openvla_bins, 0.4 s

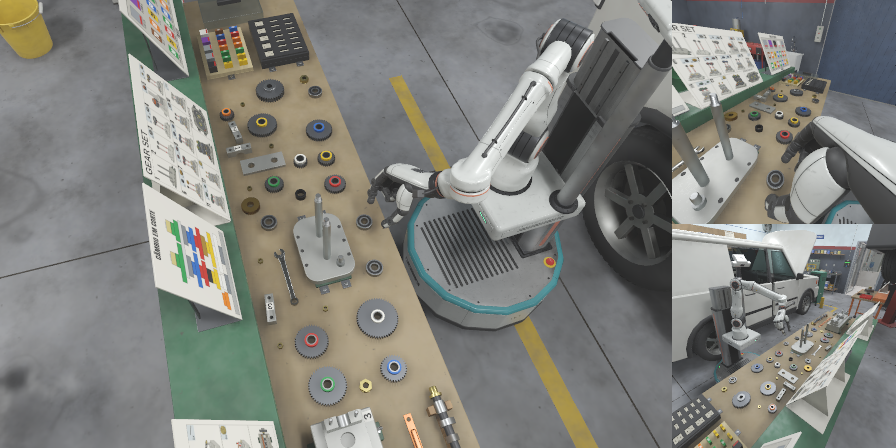R 116 -38 1348, -43 62 65, -41 -78 47, 38, tips 22 25 176, 22 108 178, 9 62 106, -14 57 94, -30 56 85. Base. Camera 2060, 1 -52 -85

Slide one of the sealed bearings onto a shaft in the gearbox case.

128 139 146 128 128 128 72 128 128 128 128 128 128 128 128 128 128 128 128 128 128 128 128 128 128
